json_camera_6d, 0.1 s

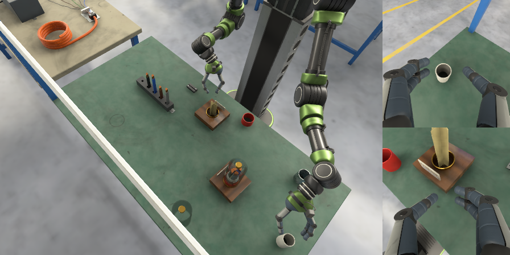R 110 -194 1249, -4 96 29, -100 -4 -2, 31, tips 0 -25 145, 12 24 147, -12 24 146. L 361 371 844, -11 98 17, -99 -12 5, 64, tips 0 41 145, 12 -40 147, -12 -40 147. Base. Camera 1039, 3 -51 -86
{"right": {"position": [0.110, -0.194, 1.249], "rotation": [0.009, 0.288, -0.958, -0.999, -0.038, -0.021], "gripper": 0.031, "thumb": [0.000, -0.025, 0.145], "index": [0.012, 0.024, 0.147], "middle": [-0.012, 0.024, 0.146]}, "left": {"position": [0.361, 0.371, 0.844], "rotation": [-0.065, 0.162, -0.985, -0.991, -0.124, 0.046], "gripper": 0.064, "thumb": [0.000, 0.041, 0.145], "index": [0.012, -0.040, 0.147], "middle": [-0.012, -0.040, 0.147]}, "base": [0.000, 0.000, 0.000]}

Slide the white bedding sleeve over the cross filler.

{"right": {"position": [0.110, -0.194, 1.250], "rotation": [0.009, 0.288, -0.958, -0.999, -0.038, -0.021], "gripper": 0.031, "thumb": [0.000, -0.025, 0.145], "index": [0.012, 0.024, 0.147], "middle": [-0.012, 0.024, 0.146]}, "left": {"position": [0.361, 0.373, 0.847], "rotation": [-0.066, 0.163, -0.984, -0.991, -0.124, 0.046], "gripper": 0.064, "thumb": [0.000, 0.041, 0.145], "index": [0.012, -0.040, 0.147], "middle": [-0.012, -0.040, 0.147]}, "base": [0.000, 0.000, 0.000]}
